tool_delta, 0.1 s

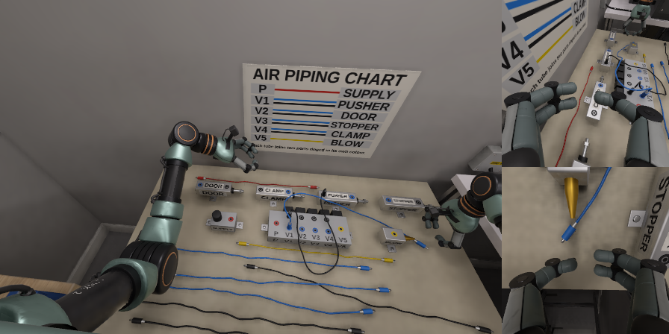R 564 640 289, -1 100 0, 3 0 100, 21, tips 0 -19 129, 12 19 130, -12 19 130. L 18 504 478, 85 50 14, 17 0 -99, 22, tips 0 20 129, 12 -19 131, -12 -19 131. Base. Camera 675, 0 75 66, 100 0 0

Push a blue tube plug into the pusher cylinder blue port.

R499501508500499499499t500500500i500500500m500501500 L500500500500500500501t500500500i500500500m500500500
